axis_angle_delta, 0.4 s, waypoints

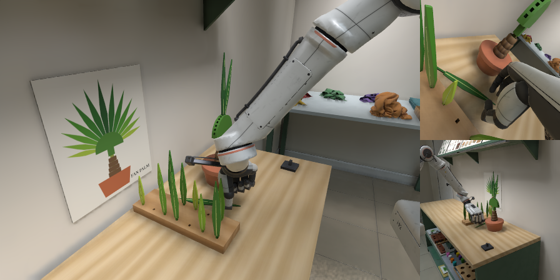R 601 -154 819, 0 0 -100, 9 -100 0, 11, tips 24 44 154, 25 90 156, 9 62 105, -14 57 94, -30 56 84. Base. Camera 490 480 1315, 24 -88 -40, -96 -26 -1

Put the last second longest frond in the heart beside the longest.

position: 0.0 -0.1 -2.2; rotation: 0.13 -0.68 -0.72 0.7; gripper: 1.1; thumb: 0.0 0.0 0.0; index: 0.0 0.0 0.0; middle: 0.0 0.0 0.0; ring: 0.0 0.0 0.0; little: 0.0 0.0 0.0
